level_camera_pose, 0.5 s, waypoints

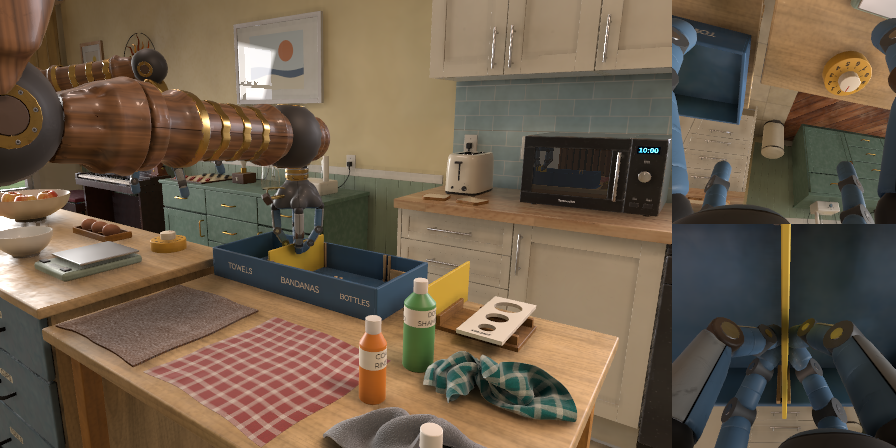R -99 347 1235, 0 100 0, -13 0 99, 5, tips 0 -12 177, 12 2 177, 2 12 177, -10 -3 176. L -412 169 1272, 10 97 24, -92 18 -36, 195, tips 0 110 179, 110 0 179, 0 -110 179, -110 0 179. Base. Camera 437, 0 23 97, 100 0 0
R475587559500600500487500599005t500500500i500500500m500500500r500500500 L397542568510597524408518464195t500500500i500500500m500500500r500500500 B500500500

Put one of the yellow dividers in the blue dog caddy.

R475586559500600500487500599000t500523485i467498475m498466474r531502476
